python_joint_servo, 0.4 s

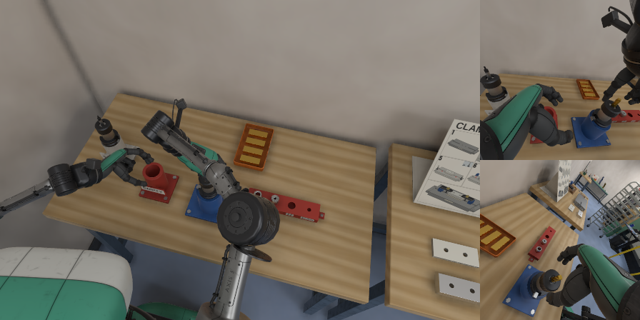R joints 125 8 -114 76 101 -111 149, 522 -72 233, 2 1 -100, -1 -100 -1, 68, tips 15 5 124, 24 88 125, 6 88 125, -10 41 64, -21 39 59. L joints 45 65 -35 134 54 -57 88, 481 105 224, 14 -70 -70, -98 -20 0, 62, tips 15 -9 124, 24 -85 125, 6 -85 125, -10 -40 66, -21 -40 60. Torso joints 235. Base. Camera 93 -269 1046, 51 12 -85, 25 -97 1
right.servo_j([2.174, 0.143, -1.982, 1.325, 1.771, -1.929, 2.592])
right.gripper.move(0.068)
right.move_thumb(0.015, 0.005, 0.124)
right.move_index(0.024, 0.088, 0.125)
right.move_middle(0.006, 0.088, 0.125)
right.move_ring(-0.010, 0.041, 0.064)
right.move_little(-0.021, 0.039, 0.059)
left.servo_j([0.793, 1.131, -0.605, 2.333, 0.950, -0.994, 1.537])
left.gripper.move(0.062)
left.move_thumb(0.015, -0.009, 0.124)
left.move_index(0.024, -0.085, 0.125)
left.move_middle(0.006, -0.085, 0.125)
left.move_ring(-0.010, -0.040, 0.066)
left.move_little(-0.021, -0.040, 0.060)
torso.move(0.235)
base.move(0.000, 0.000, 0.000)

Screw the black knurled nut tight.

right.servo_j([2.301, 0.307, -1.964, 1.554, 1.707, -1.854, 2.543])
right.move_thumb(0.015, 0.006, 0.124)
right.move_ring(-0.010, 0.040, 0.066)
left.servo_j([0.793, 1.129, -0.606, 2.333, 0.949, -0.996, 1.537])
left.move_little(-0.021, -0.040, 0.059)
